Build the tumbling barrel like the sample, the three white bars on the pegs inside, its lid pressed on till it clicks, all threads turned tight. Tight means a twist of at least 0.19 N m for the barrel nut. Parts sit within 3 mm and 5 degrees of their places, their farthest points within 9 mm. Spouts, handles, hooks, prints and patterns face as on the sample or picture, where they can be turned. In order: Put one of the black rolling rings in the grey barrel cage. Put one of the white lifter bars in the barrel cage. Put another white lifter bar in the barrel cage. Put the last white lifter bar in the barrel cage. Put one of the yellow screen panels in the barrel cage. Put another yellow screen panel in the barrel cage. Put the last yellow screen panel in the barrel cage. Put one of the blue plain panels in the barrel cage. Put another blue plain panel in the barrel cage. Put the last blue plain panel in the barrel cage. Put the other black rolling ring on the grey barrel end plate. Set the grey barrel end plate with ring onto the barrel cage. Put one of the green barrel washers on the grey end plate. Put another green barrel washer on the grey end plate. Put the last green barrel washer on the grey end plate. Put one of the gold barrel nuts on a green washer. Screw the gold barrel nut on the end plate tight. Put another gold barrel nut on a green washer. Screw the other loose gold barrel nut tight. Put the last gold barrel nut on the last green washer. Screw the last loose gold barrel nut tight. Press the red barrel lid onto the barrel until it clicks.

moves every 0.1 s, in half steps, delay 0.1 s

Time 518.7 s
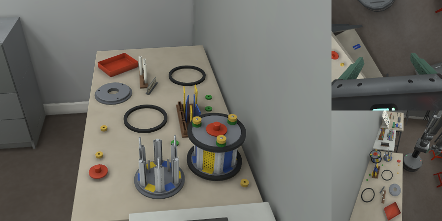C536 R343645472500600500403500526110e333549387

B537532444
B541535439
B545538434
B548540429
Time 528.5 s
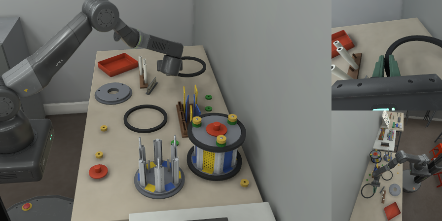C536 R502696621499545589600500501011e445603541

R488450401500522500500
R486456399500524500500
R486460397500524500500
R486464397500524500500
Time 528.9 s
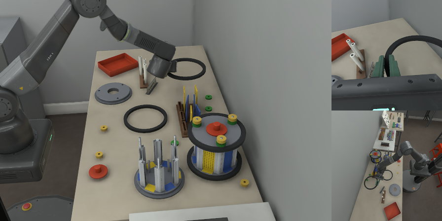C536 R499686600515545588599500484011e439586528

R487466395500524500500
R487468395500524500500
R485472392500524500500
R485474392500524500500
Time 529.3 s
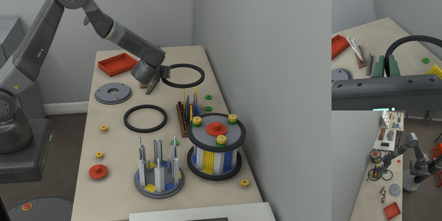C536 R496679577531545584594500466011e431573514

R487474393500524500500
R487476393500524500500
R485478390500526500500
R485482390500526500500
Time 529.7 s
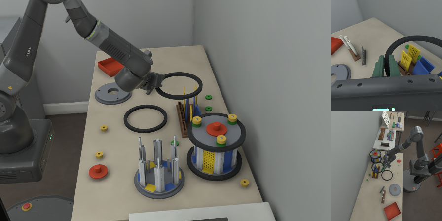C536 R493674553546545577586500449011e423565502

R485482390500526500500
R485484390500526500500
R485484390498526500500
R485486388498526500500
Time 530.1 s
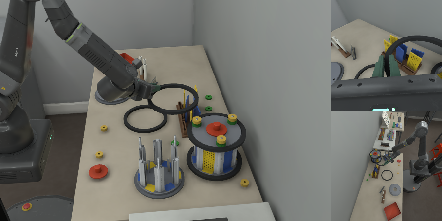C536 R490671528560545566574501432011e415559491

R483488388500526500500
R483492388500526498500
R485496390500526498500
R485500390500524500500
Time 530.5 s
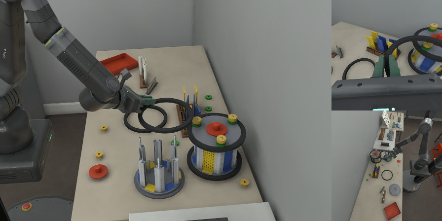C536 R487668504572545553559500419011e407556481

R484508398498524500500
R488516423498518500500
R492520451500512500500
R498512478
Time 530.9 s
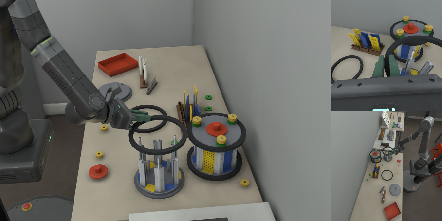C536 R484671484579545541546500411011e405556473

hold
R498500502
R498500502
R498502502
R500520504
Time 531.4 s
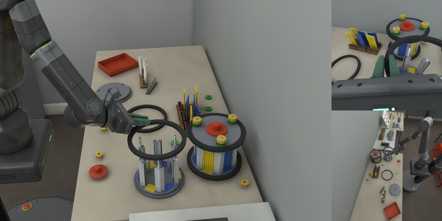C536 R484672482580545540545500411011e406557471

R501540506500500502500
R502556504
R500566502
R498570502
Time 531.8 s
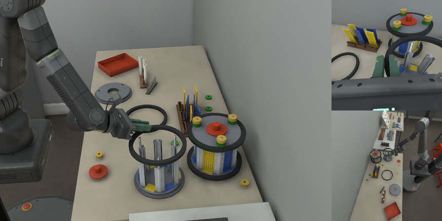C536 R484680483579546540545501411011e414562467

R498568502
R498568500
R498568500
R498568502
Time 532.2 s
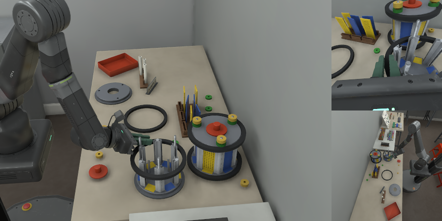C536 R485695483579546540545501411011e428575458

R498564502
R498550500
R498534502
R498522502
